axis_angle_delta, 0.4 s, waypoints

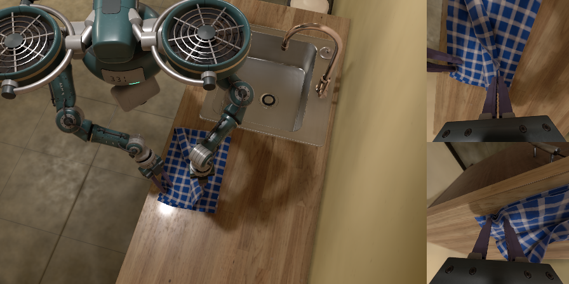R 341 85 18, 36 36 -86, -71 71 -1, 26. L 360 219 91, 0 0 -100, -10 100 0, 3. Camera 873 231 1458, -44 2 -90, 5 100 0

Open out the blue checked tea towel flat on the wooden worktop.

right position: -0.1 0.0 -0.2; rotation: -0.24 0.94 -0.25 0.6; gripper: 2.0
left position: 0.0 0.0 0.0; gripper: 0.5
